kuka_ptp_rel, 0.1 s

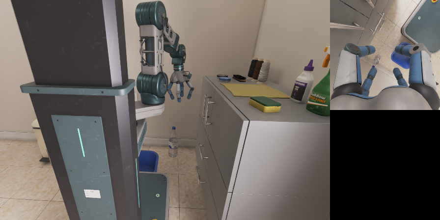R joints 56 -33 -9 133 10 52 -110, 377 -278 421, 0 -12 -99, 20 97 -12, 77, tips 0 -47 157, 48 0 158, 0 48 158, -48 0 158. Torso joints 345. Camera -556 -229 715, 92 4 -38, 5 -100 1

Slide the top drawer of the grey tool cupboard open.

PTP_REL {A1 -2.49, A2 0.11, A3 4.89, A4 2.32, A5 1.88, A6 -7.57, A7 4.67}
GRIP(69.0)
SET_thumb({thumb_x 0.0, thumb_y 1.4, thumb_z -1.0})
SET_index({index_x -2.2, index_y 0.0, index_z -1.0})
SET_middle({middle_x 0.0, middle_y -2.2, middle_z -1.0})
SET_ring({ring_x 2.2, ring_y 0.0, ring_z -1.0})
